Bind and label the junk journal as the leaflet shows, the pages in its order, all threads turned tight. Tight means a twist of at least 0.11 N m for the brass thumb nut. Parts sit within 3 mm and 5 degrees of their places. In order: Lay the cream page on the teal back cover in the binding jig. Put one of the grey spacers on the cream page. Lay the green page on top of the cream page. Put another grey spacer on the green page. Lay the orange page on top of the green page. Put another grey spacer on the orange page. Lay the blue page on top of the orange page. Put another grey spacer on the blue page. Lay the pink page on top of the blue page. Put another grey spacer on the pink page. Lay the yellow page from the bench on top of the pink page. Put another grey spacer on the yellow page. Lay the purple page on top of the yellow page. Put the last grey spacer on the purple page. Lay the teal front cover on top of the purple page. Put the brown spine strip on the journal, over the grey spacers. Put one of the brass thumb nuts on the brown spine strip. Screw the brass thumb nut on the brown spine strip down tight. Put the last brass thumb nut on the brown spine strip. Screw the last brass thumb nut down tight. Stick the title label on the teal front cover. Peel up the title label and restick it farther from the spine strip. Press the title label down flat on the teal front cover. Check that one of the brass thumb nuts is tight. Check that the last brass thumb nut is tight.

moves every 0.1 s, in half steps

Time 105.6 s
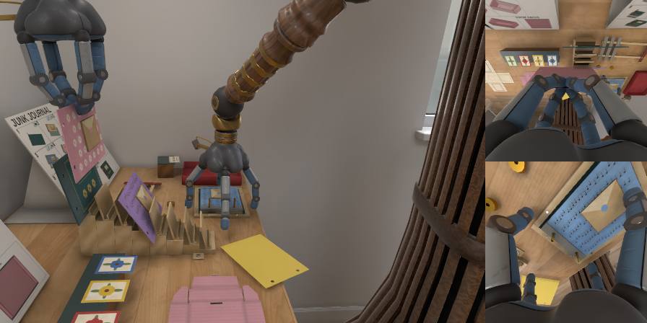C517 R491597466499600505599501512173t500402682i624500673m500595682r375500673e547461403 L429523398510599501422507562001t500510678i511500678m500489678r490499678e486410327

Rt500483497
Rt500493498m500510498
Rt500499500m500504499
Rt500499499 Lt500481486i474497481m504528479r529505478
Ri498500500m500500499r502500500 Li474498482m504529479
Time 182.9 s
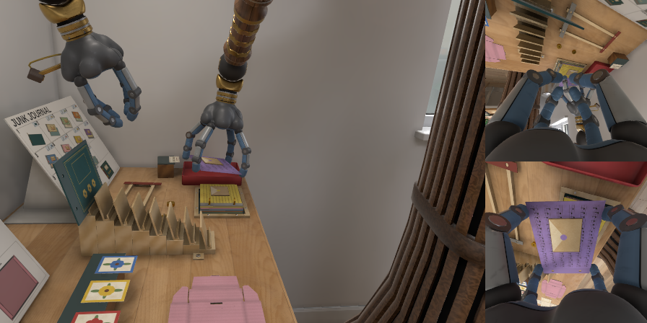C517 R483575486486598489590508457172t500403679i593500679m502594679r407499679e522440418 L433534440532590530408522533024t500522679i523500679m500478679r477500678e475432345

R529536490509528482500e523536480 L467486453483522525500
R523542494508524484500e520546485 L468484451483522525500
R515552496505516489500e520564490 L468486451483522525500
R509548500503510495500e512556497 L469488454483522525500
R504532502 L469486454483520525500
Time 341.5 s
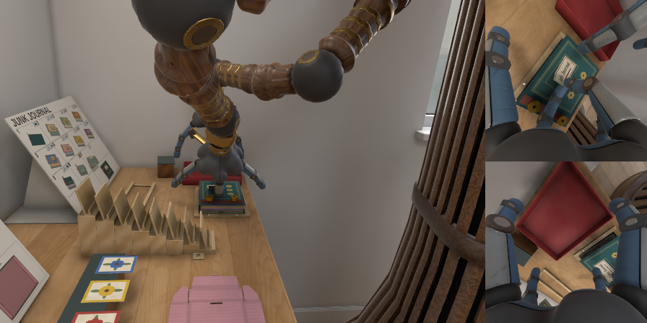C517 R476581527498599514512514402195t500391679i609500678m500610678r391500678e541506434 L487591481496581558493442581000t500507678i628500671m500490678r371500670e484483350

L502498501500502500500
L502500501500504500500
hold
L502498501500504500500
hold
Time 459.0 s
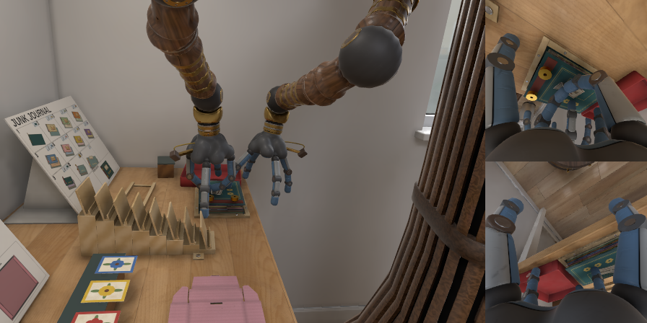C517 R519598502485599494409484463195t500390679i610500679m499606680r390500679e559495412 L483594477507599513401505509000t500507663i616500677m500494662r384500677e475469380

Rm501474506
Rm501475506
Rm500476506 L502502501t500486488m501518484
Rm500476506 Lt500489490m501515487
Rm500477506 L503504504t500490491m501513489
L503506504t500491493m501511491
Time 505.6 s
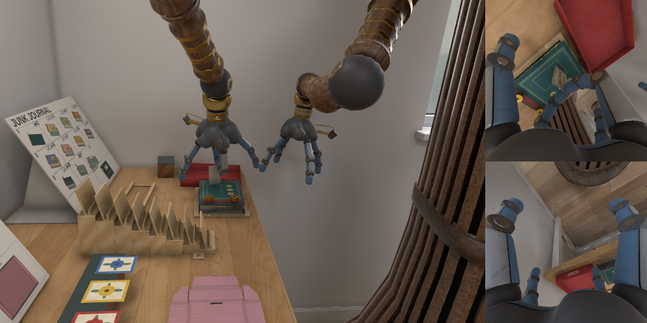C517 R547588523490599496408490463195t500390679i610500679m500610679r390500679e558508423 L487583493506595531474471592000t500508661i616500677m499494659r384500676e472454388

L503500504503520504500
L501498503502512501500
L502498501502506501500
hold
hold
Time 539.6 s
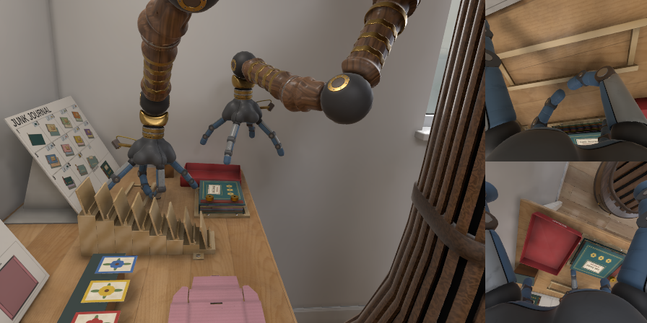C517 R502576525502600507471508405195t500363659i638500662m500638662r362500662e558517433 L437601477494600496440500580014t500517663i646500657m500483662r354500658e479468405

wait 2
Rt500503503i498500502m500497502r502500502
Rt500510509i489500508m500489508r510500508
Rt500520515i480500513m500479513r520500513
Rt500522515i476500514m500476514r524500514
Rt500517511i481500510m500481510r519500510
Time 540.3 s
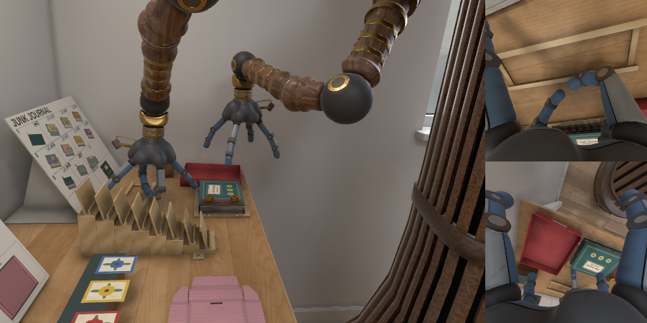C517 R502576525502600507471508405195t500382674i620500673m500620673r380500674e558517433 L437601477494600496440500580014t500517663i646500657m500483662r354500658e479468405

hold
hold
hold
R502498496t500501500i497500501m500497501r503500501 L501482498
Rt500507499i492500500m500492500r508500500 L501464498
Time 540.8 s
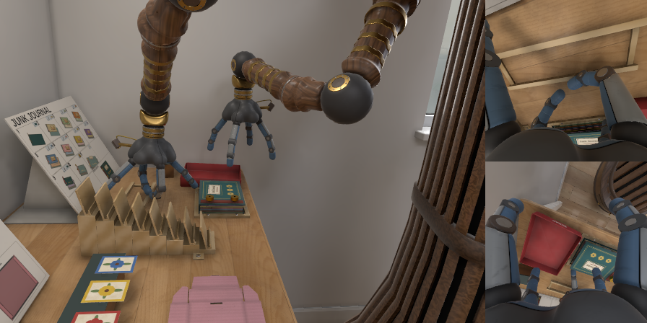C517 R502576525502600507471508405195t500391679i609500679m500610679r390500679e558517433 L437600477494600496440500580014t500517663i646500657m500483662r354500658e478467404

R501500494t500511500i488500500m500487500r512500500 L499444497
R500500491t500510500i489500500m500489500r511500500 L501430494500502500500t500503500m500497500
R499498488500498500500t500508500i489500500m500489500r511500500 L501418485501506498500t500509500m500491500
R498498486t500506500i488500500m500488500r511500500 L504412473502508496500t500513500m500486501
R495500482t500505500i489500500m500488500r511500500 L509408464503512495500t500515503m500483505
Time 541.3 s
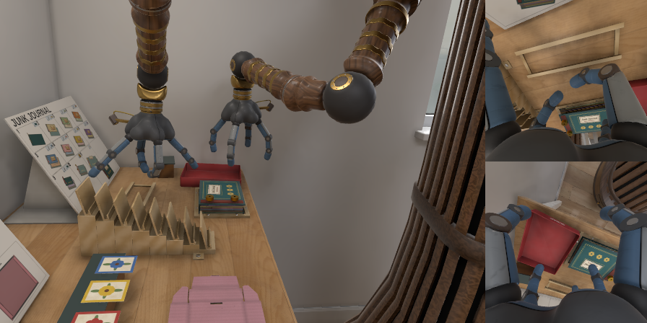C517 R502576523502600507472508404169t500405679i593500679m500593679r406500679e559516431 L437583475494600497442499582025t500523663i646500657m500478662r354500658e473451395

R494500479t500506500i489500500m500488500r511500500 L511406459502516492500t500515509m500482512
R495500478497498501500t500507500i488500500m500488500r511500500 L511408454502518492500t500517515m500486512e490434437
R494500475t500508500i488500500m500488500r511500500 L511412450501518494500t500518512m500483510
R493500474t500509500i488500500m500488500r511500500e506498492 L514420440501518494500t500518506m500481506
R493500472500498500500t500509500i488500500m500488500r512500500 L518430426500520496500t500519502m500480503
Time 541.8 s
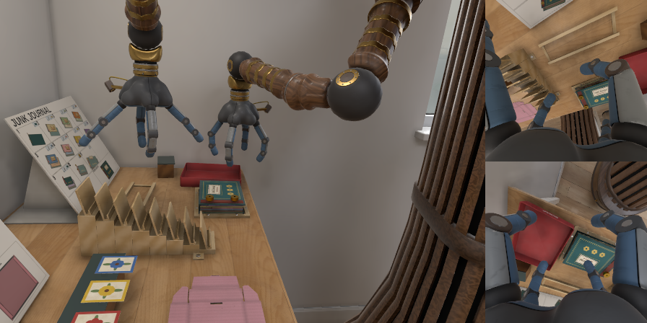C517 R499576516502600506473507404136t500417679i573500679m500573679r425500679e561514428 L440557460498600500457500590084t500553679i646500657m500449678r354500658e470432376

R493500472500496500500t500509500i488500500m500488500r512500500 L519446416500522496500t500517500m500480501
R492500471t500509500i488500500m500488500r512500500 L520458409500522496500t500517499m500481500
R492500471497498501500t500510500i488500500m500488500r512500500 L521468408499520497500t500517499m500481500
R493500472t500511500i488500500m500488500r512500500 L519472411498520499500t500518500m500482500
R493502474497498501500t500512500i488500500m500488500r513500500e505496494 L516478426499518497500t500517500m500482500
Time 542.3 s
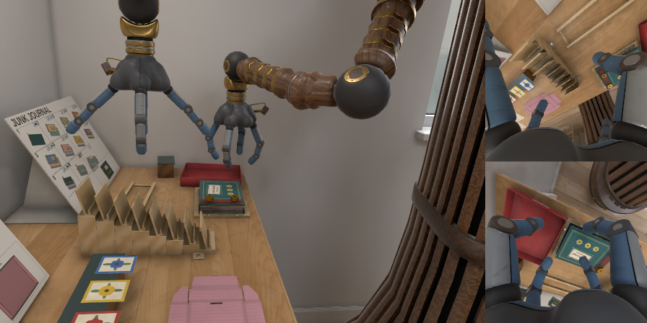C517 R497576508501600506475506403102t500433679i555500679m500555679r443500679e563512424 L445546435499600500477500597142t500581679i646500657m500419679r354500658e474420352

R493502474t500512500i488500500m500488500r513500500e506498496 L515482443499514497500t500517500m500482500
R494500475500498500500t500512500i487500500m500488500r513500500 L510486461498508499500t500515500m500482500
R493500474500496500500t500513500i487500500m500487500r513500500 L507492477498504499500t500517500m500482500
R493500474497496501500t500513500i487500500m500487500r513500500 L504496491t500510501
R493500474t500513500i487500500m500488500r513500500
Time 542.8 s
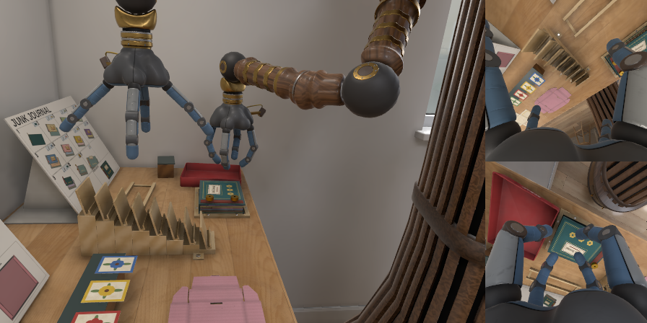C517 R494577500501600505477505403063t500453679i537500679m500536679r463500679e565510421 L447543425500600500484500599195t500608679i646500657m500391679r354500658e477416343

R493500474t500513499i494500499m500494499r506500499 L501498503500500500500t500504500m500499500
R493500474499498502500t500513499i495500499m500495499r506500499e504496493 Lt500502499
R493500472t500504500i497500499r503500499e504498495
R493500472498498499500t500503498i489500496m500489496r511500496e503496495
R493500474498498499500t500501500i499500500m500499500r501500500 L504498502
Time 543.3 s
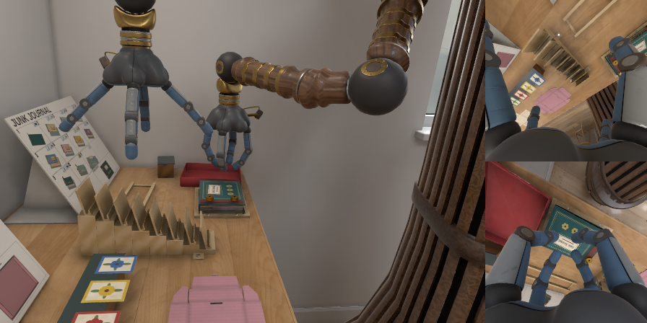C517 R492577492501600504479504402040t500467678i526500678m500526678r473500678e567509418 L447543425500600500484500599195t500610679i646500657m500390679r354500658e477416343

R493502474t500504501
R493500474499498502500t500502501
R493500472497496501500i501500501m500501501r499500501
R493500472t500507496i490500495m500490495r511500495
R493500474t500502500i501500500m500501500r499500500e502498496
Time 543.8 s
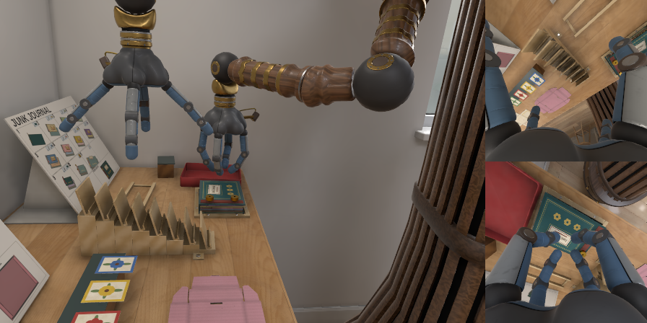C517 R489578485501600502481503402037t500470679i527500678m500527678r473500679e569506415 L447543425500600500484500599195t500610679i646500657m500390679r354500658e477416343

R493500474499498502500t500503499i496500498m500496498r504500498
R493500474t500505498i493500497m500493497r507500497
R493500472497498501500t500499501i504500502m500504502r496500502
R493500472498496499500
R493500472
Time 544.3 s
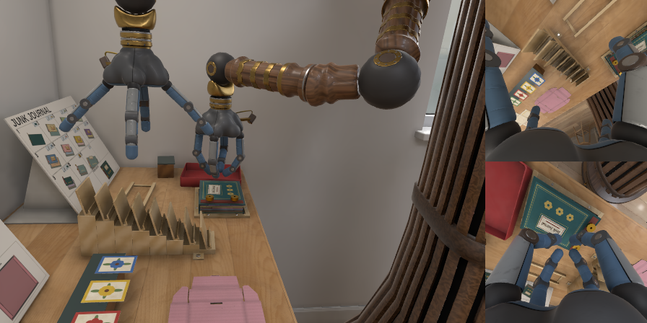C517 R487578477500600501483501402027t500475677i522500676m500522676r478500677e570505413 L447543425500600500484500599195t500610679i646500657m500390679r354500658e477416343

R493500474499498502500
R493500474e501498498
R493500474497498501500
R494504477
R494506479
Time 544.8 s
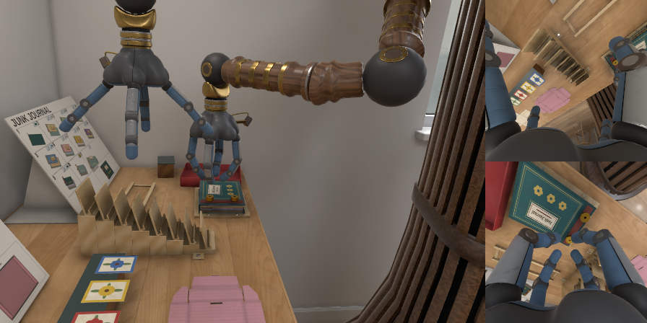C517 R484579469500600500485500401035t500473679i527500679m500527679r472500679e571503412 L447543425500600500484500599195t500610679i646500657m500390679r354500658e477416343

R497510483500498500500
R498512486
R500514491
R501514494
R500516496
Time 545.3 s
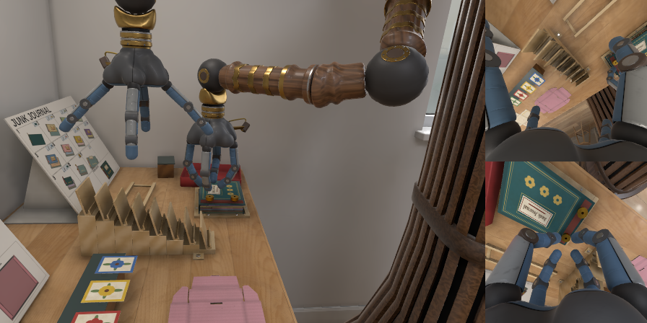C517 R483582465500600501486501401035t500473679i527500679m500527679r472500679e572503411 L447543425500600500484500599195t500610679i646500657m500390679r354500658e477416343

R500514500e497510510
R501512503499500502500
R504510502
R504508500
R502506501
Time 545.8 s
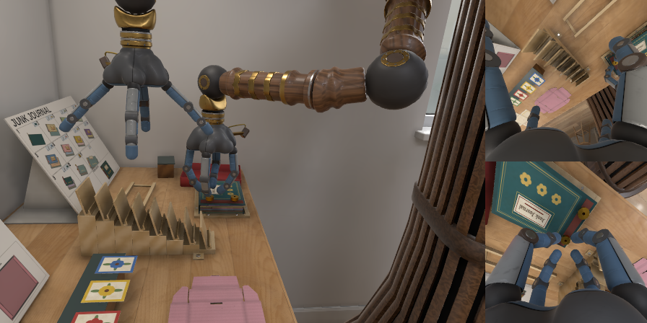C517 R483586465500600500486500401035t500473679i527500679m500527679r472500679e573505413 L447543425500600500484500599195t500610679i646500657m500390679r354500658e477416343

R502506501
R502504501
R502502501
hold
R504500502
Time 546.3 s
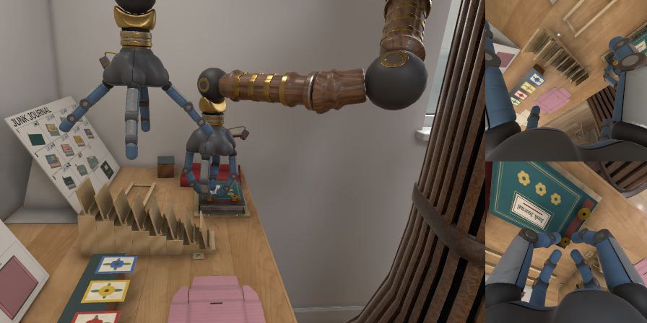C517 R482587465500600500486500401035t500473679i527500679m500527679r472500679e573505413 L447543425500600500484500599195t500610679i646500657m500390679r354500658e477416343

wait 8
L503498504
hold
hold
L504498502
hold
R502500501
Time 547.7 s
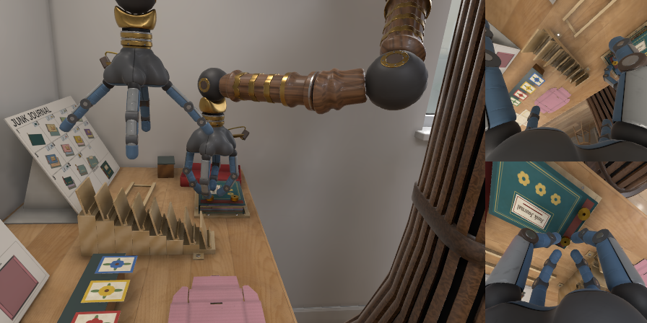C517 R482587465500600500486500401035t500473679i527500679m500527679r472500679e573505413 L447543426500600500484500599195t500610679i646500657m500390679r354500658e477416343

R501510503
R503520504t500502500i498500500m500498500r503500500
R503520504t500508500i492500500m500492500r508500500
R501516503t500512500i488500500m500488500r512500500
Rt500502500i498500499m500498499r502500499
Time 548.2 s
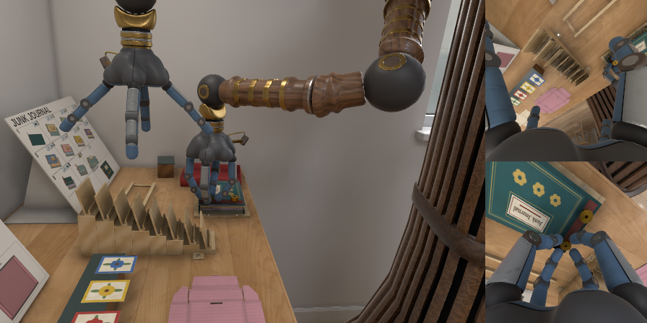C517 R482591465500600500486500401026t500477679i524500679m500523679r477500679e573506414 L447543426500600500484500599195t500610679i646500657m500390679r354500658e477416343

R504502502500502500500t500504498i493500496m500493496r508500496
R504500502500518500500t500508494i487500492m500487492r513500492e490494497
R502498501500538500500t500512493i482500490m500483490r518500490
R502498501500548500500t500509495i487501493m500487493r514499492
R502498501500552500500i487502493m498487493e478470487
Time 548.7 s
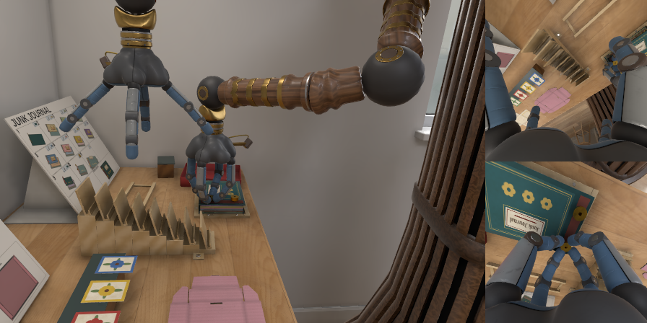C517 R482592465500600500467500406017t500481678i519498677m501518677r482502677e570502411 L447543425500600500484500599195t500610679i646500657m500390679r354500658e477416343

R504496502499554502500i486503493r514496493
R504496502499554502500i486504492
R502496501500552500500t500509495i486505492m495486492r514494492e476472490
R502498501500544500500t500510495i485507492m493485492r515493491
R502498501500528500500i485508492m492485492r515491491
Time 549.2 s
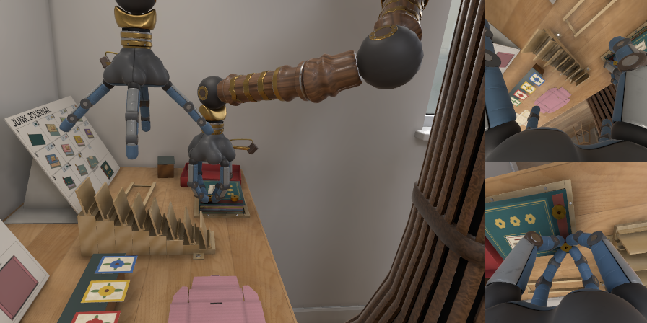C517 R482592465500600500424500435016t500481677i518495677m504518677r482505677e566494408 L447543426500600500484500599195t500610679i646500657m500390679r354500658e477416343

R502496501500512500500i486510492m491486492r515490491
R501496503500504500500t500510494m490486492r516489491
Ri487511492r516488490
hold
Ri487512492m489486492r516486490
Rt500508496i490504494m496490494r513495493
Rt500503499i496503498m497496498r504497498
Rt500499500i501500500m500501500r500501500
Rt500499500i501501500m499501500r499500500
Rt500498500i502501500m499502500r498499500
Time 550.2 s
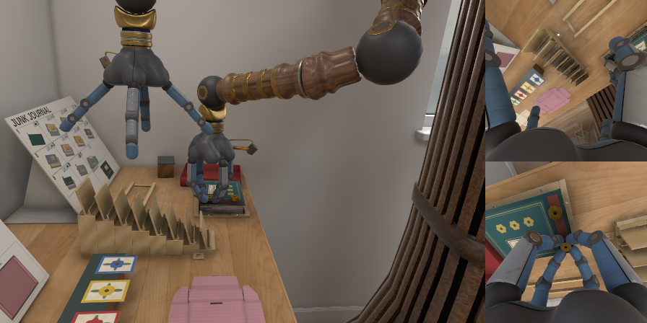C517 R482592465500600500420500439020t500479678i519494677m505519677r481505678e565493407 L447543425500600500484500599195t500610679i646500657m500390679r354500658e477416343

Rt500498500i502501500m499502500r497499500
R504500502t500495500i505502500m498505500r494499500
Rt500495500i507504501m497506501r494497501
Rm497506501r495497501
Ri504503501m498504501r497497501
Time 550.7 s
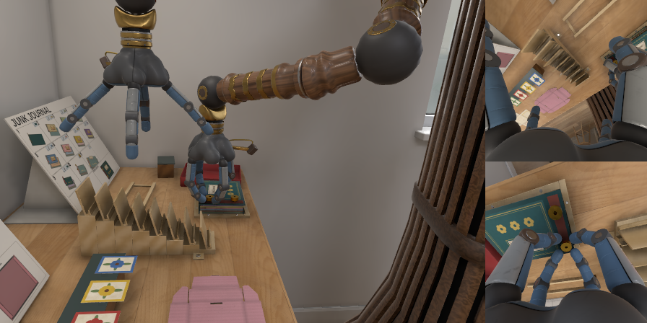C517 R482592465500600500420500440030t500474678i525498678m502524678r475503678e565493407 L447543426500600500484500599195t500610679i646500657m500390679r354500658e477416343

R502496501t500499501
R502484501m499501501
R504474502
R517472502500492500500
R530476503500484500500e521506494
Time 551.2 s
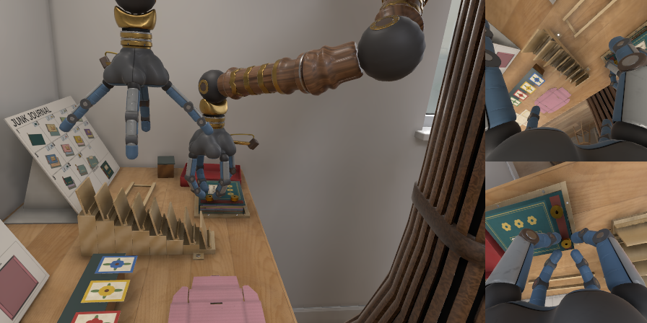C517 R484588465500600500422500438035t500473679i528500678m500528679r473501678e566491406 L447543425500600500484500599195t500610679i646500657m500390679r354500658e477416343

R538486505500480500500e528516498
R541496507500478500500e530518501
R543500508500476500500e532518502
R543502508500476500500e532518502
R539500506501478498500e529516501
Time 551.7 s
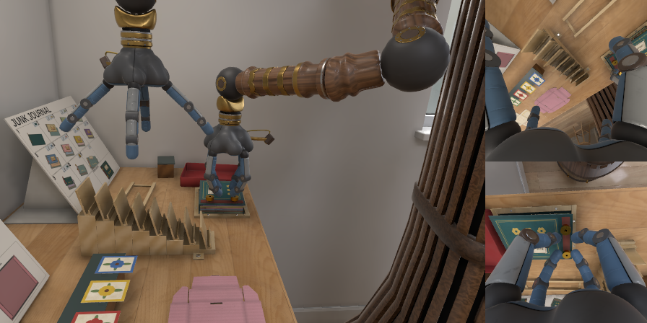C517 R494586467499600500437499422035t500473679i528500678m500527679r473501678e577496405 L447543426500600500484500599195t500610679i646500657m500390679r354500658e477416343

R536500504499480497500e523514502
R527504504498486499500
R513506504500494500500
R506504501500498500500
hold
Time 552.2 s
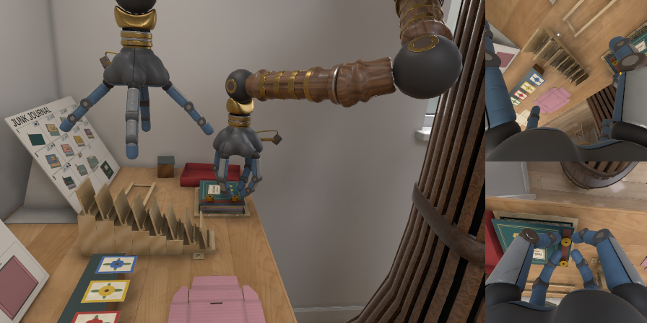C517 R500587467500600500446500416035t500473679i528500678m500527679r473501678e582498405 L447543425500600500484500599195t500610679i646500657m500390679r354500658e477416343

hold
hold
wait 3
R501510503
R501522503t500503500i498500501m500497500r502499501
R504522502t500509500i493500501m500491500r508499501
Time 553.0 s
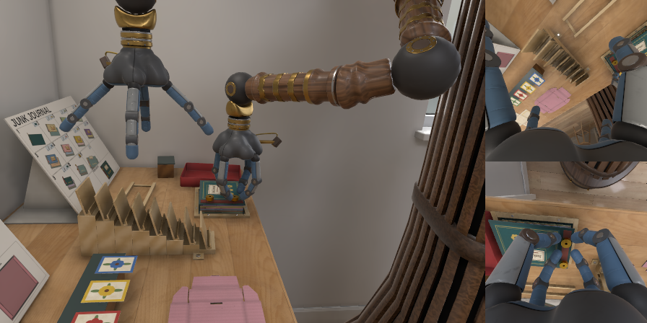C517 R500589467500600500446500416035t500473679i528500678m500527679r473501679e581499406 L447543425500600500484500599195t500610679i646500657m500390679r354500658e477416343

R504514502t500512500i489500500m500488500r512499500
R504508502t500502499i496500498m500497498r504500498
R502502501500502500500t500505496i491500495m500492495r509500495
R502500501500518500500t500510493i487500492m500485491r514500491e490494497
R502500501500538500500t500513493i484500491m500482490r518500490
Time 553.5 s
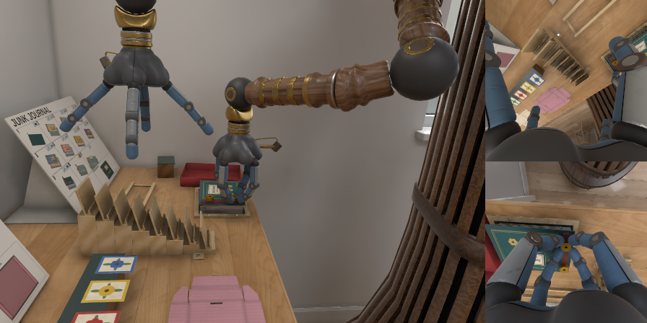C517 R500592467500600500443500418019t500481678i519499677m500520678r481500678e581499406 L447543426500600500484500599195t500610679i646500657m500390679r354500658e477416343

R502498501500548500500t500510495i487501493m499485492r514500492
R502498501500552500500t500508496i489502495m498488494r512499494e471466486
R502498501500554500500t500509496i487503494m497486493r513497494
R504498502500554500500t500508496i489505495m495488494r511496494e470464488
R502498501500552500500i490506495m493488494r511494494
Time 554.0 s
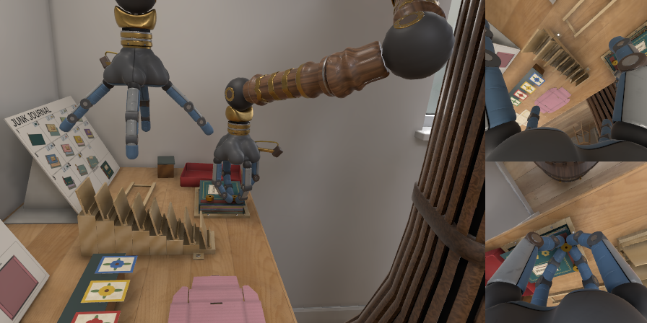C517 R500592467500600500410500457017t500482678i518496677m505518678r483504678e574489401 L447543425500600500484500599195t500610679i646500657m500390679r354500658e477416343

R502498501500544500500t500510495i488508494m491486493r512492493
R502498501500528500500t500511494i487508493m491485492r515490492e484484497
R503498504500512500500t500512493i487509492m490484491r516488490
R503498504500504500500i487510492m489485491r517487490
Ri487511492r517486490
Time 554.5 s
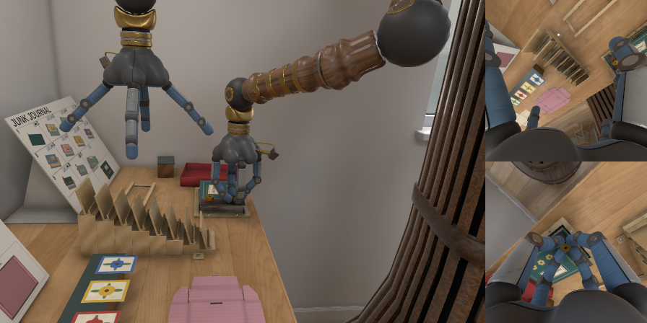C517 R500592467500600500402500478015t500482678i517496677m505517677r482505678e571485400 L447543425500600500484500599195t500610679i646500657m500390679r354500658e477416343

hold
Ri488512493m488485491r517485490
Rt500509495i491504495m496488494r514494493
Rt500503498i497503498m497496498r505496498
Rt500500499i500496500m500501500r499500500
Rt500499500i501497500m499502500
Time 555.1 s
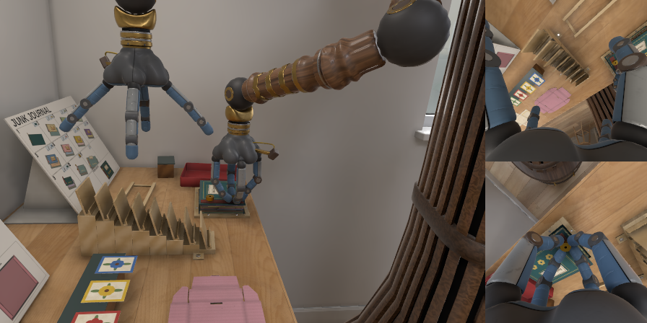C517 R500592467500600500402500478017t500480678i519498677m506518677r481506678e571485400 L447543425500600500484500599195t500610679i646500657m500390679r354500658e477416343

Rt500499500i501498500m499503500r498499500
Rt500498500i502498500m499503500r497499500
Rt500494500i506499500m498506501r494499500
Rt500494500i508501500m497507501r494497500
Ri506503501m496506501r495496501
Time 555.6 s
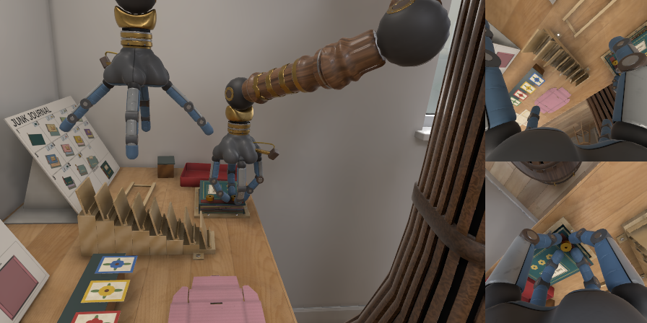C517 R500592467500600500402500479032t500474678i525497677m503525678r475503678e571485400 L447543426500600500484500599195t500610679i646500657m500390679r354500658e477416343

hold
R502496501t500497500i503502501m498504500r496498500
R502486501m499503500r497499500
R504472502t500497500i503501500m499503500r497499500
R511456510500494500500t500492500i508501500m500507500r492500500
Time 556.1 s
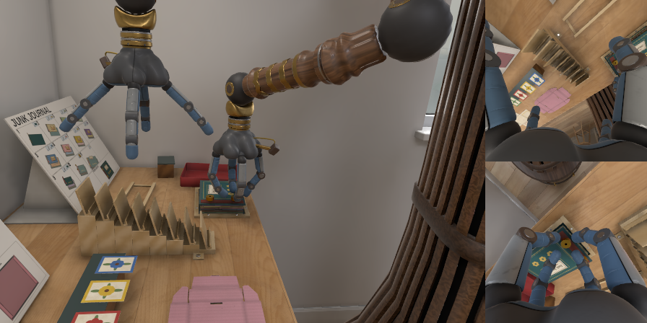C517 R500588467500600500402500478040t500470678i530500678m500530678r470500679e570483399 L447543426500600500484500599195t500610679i646500657m500390679r354500658e477416343

R522446519500486500500t500487500i513500500m500512500r488500500e510494494
R533450532500476500500t500484500i517500500m500516500r484500500
R541456540500470500500t500483501i518500501m500518501r482500501
R543458543500468500500t500483500i518500500m500519500r481500500
R543458543500468500500t500487500i514500500m500514500r486500500e514524509
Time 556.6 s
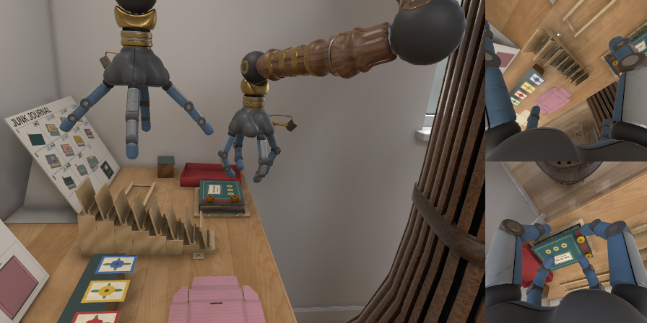C517 R508576476500600500410500457084t500447679i551500679m500551679r449500679e575484398 L447543426500600500484500599195t500610679i646500657m500390679r354500658e477416343

R542460541500468500500t500493500e513526511
R539464539501470498500e507526512
R533470532501476498500e503522512
R527476527498482499500e499520511
R518484518498488499500
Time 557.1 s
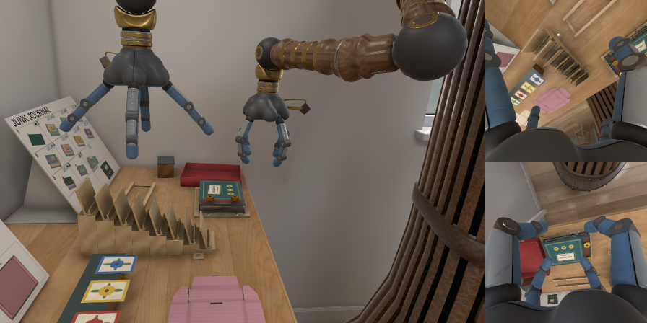C517 R518566485500600500424499435099t500440679i560500679m500559679r441500679e579490401 L447543425500600500484500599195t500610679i646500657m500390679r354500658e477416343

R512490512500492500500
hold
hold
hold
hold
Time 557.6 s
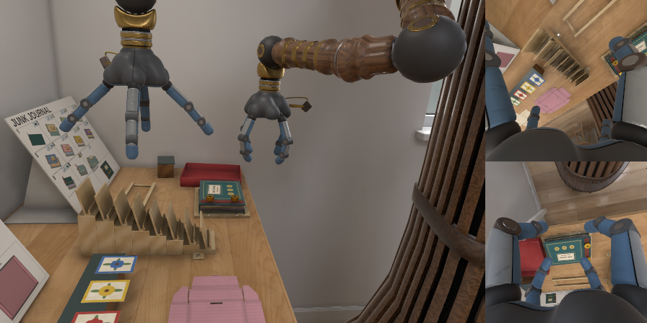C517 R519565486500600500426500433099t500440679i560500679m500559679r441500679e579491401 L447543425500600500484500599195t500610679i646500657m500390679r354500658e477416343

hold
hold
hold
hold
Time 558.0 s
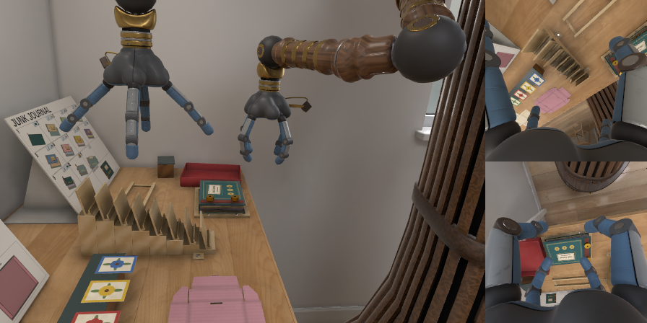C517 R519565486500600500426500433099t500440679i560500679m500559679r441500679e579491401 L447543426500600500484500599195t500610679i646500657m500390679r354500658e477416343

hold
R504500502
hold
hold
hold
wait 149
done
